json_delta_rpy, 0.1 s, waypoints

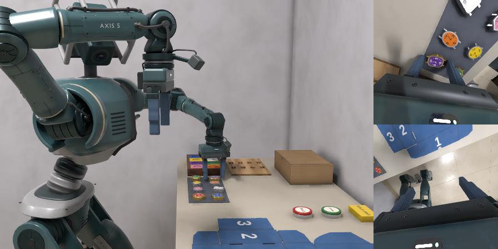R 306 -326 1114, 0 0 -100, 0 -100 0, 110. L 395 265 822, 0 0 -100, -93 -37 0, 56. Base. Camera 463 -1136 1246, -12 98 -16, 99 12 -1

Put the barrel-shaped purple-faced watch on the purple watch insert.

{"left": {"position": {"x": 0.0, "y": 0.0, "z": 1.2}, "grip": 0.39}}
